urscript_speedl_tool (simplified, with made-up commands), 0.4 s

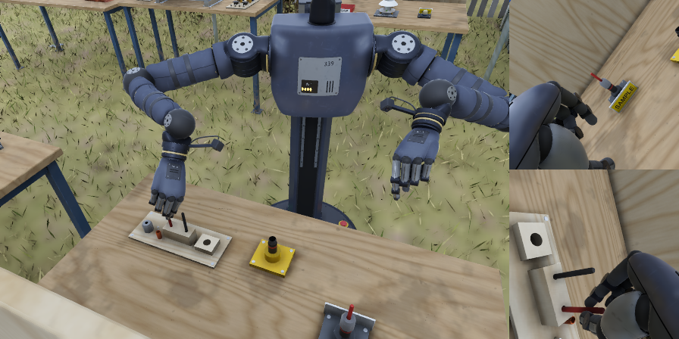R -240 613 587, -39 92 -8, 19 0 -98, 0, tips 15 36 124, 16 55 126, 6 44 74, -10 40 66, -21 39 59. L 299 521 547, -5 93 -36, 64 31 70, 28, tips 15 -17 125, 15 -76 125, 6 -43 74, -10 -40 66, -21 -39 59. Base. Camera 705, -3 64 77, 100 4 0

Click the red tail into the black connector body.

right: speedl(in_tool([-0.002, 0.000, -0.005, 0.00, 0.00, 0.00]), a=5)
right: rq_move(255)
right: set_thumb([0.002, 0.014, -0.006])
right: set_index([0.005, -0.012, -0.009])
right: set_middle([0.000, 0.000, -0.008])
right: set_ring([0.000, 0.000, -0.006])
right: set_little([0.002, 0.000, -0.008])
left: speedl(in_tool([0.000, 0.000, 0.000, 0.00, 0.00, 0.00]), a=5)
left: rq_move(181)
left: set_thumb([0.000, 0.000, 0.000])
left: set_index([0.000, 0.000, 0.000])
left: set_middle([0.000, 0.000, 0.000])
left: set_ring([0.000, 0.000, 0.000])
left: set_little([0.000, 0.000, 0.000])
set_base([0.000, 0.000, 0.000])
